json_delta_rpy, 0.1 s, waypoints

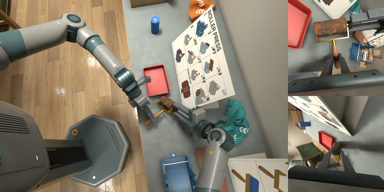R 634 -123 109, -12 70 -70, -26 -70 -66, 37. L 515 -95 53, 12 -70 -71, 12 -70 71, 23. Base. Camera 458 -199 890, 9 26 -96, 87 -49 -5

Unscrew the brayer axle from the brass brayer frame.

{"right": {"position": {"x": 0.1, "y": -0.5, "z": 0.5}, "rotation": {"roll": -15.3, "pitch": 28.1, "yaw": -36.0}}, "left": {"position": {"x": 0.3, "y": -0.3, "z": 1.5}, "rotation": {"roll": 0.0, "pitch": -0.3, "yaw": -0.3}, "grip": 0.10}, "base": {"forward": 0.3, "left": -0.8, "turn_left": 0.0}}
